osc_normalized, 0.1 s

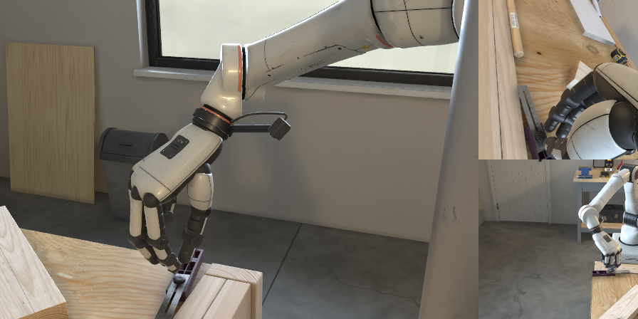R 227 516 59, 0 0 -100, -80 60 0, 4, tips 21 53 176, 34 78 178, 9 80 178, -14 57 94, -30 56 85. Camera -387 205 475, 88 30 -36, 32 -95 0

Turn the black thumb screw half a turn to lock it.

[-0.006, -0.011, -0.003, -0.001, 0.000, -0.007, 1.00, 0.001, 0.012, 0.002, 0.000, -0.012, -0.001, 0.000, -0.012, 0.000, 0.000, 0.000, 0.000, 0.000, 0.000, 0.000]
